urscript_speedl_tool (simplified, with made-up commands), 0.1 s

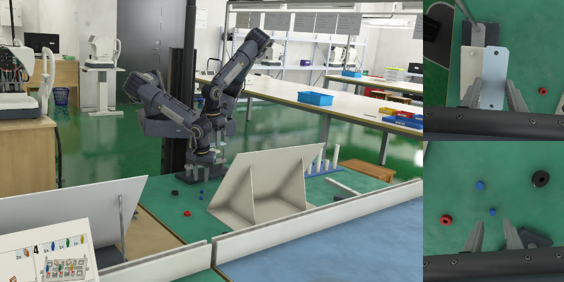R 0 568 1514, 6 97 25, -96 0 27, 32. L 46 465 1691, 12 99 10, 65 -1 -76, 39. Base. Camera 1389, 2 26 96, 100 -7 0

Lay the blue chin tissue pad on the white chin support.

right: speedl(in_tool([0.000, 0.000, 0.000, 0.00, 0.00, 0.00]), a=5)
right: rq_move(182)
left: speedl(in_tool([-0.009, -0.012, -0.007, 0.00, 0.00, 0.00]), a=5)
left: rq_move(255)
set_base([0.000, 0.000, 0.00])
